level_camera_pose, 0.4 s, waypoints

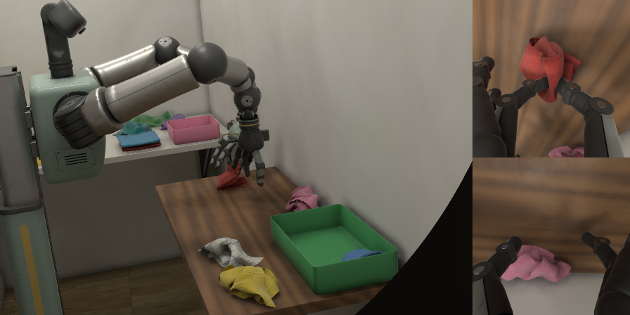R -3 581 1821, -1 100 1, -36 -1 93, 79, tips 0 -49 145, 23 101 131, 0 48 147, -23 101 131. L -57 615 2060, -27 95 -12, 85 30 43, 3, tips 0 13 144, 23 -77 145, 0 -9 145, -23 -78 145. Base. Camera 686, -3 27 96, 100 9 0
R499645705499600501464499593079t500500500i500500500m500500500r500500500 L486654765473595488585530543003t500500500i500500500m500500500r500500500 B500500500

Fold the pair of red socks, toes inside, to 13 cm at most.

R499645705499600501464499593080i500502498r500502498 L489660767471595485581533549000t500492496i500499500m500514494r500499500
